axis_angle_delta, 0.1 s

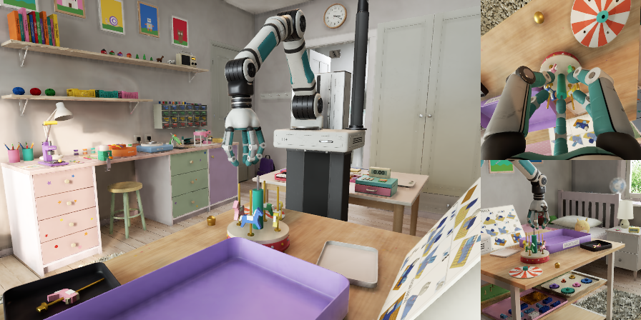R 607 51 224, 2 5 -100, -15 99 5, 43, tips 0 -29 147, 28 -9 147, 17 24 147, -17 24 146, -29 -9 147. Base. Camera 1311 545 362, -80 -58 -16, -58 81 -1

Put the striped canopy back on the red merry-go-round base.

position: -5.3 -1.5 0.0; rotation: -0.16 0.18 -0.97 4.2; gripper: 4.3; thumb: 0.0 0.0 0.0; index: 0.0 0.0 0.0; middle: 0.0 -0.1 0.0; ring: 0.0 0.0 0.0; little: 0.0 0.0 0.0
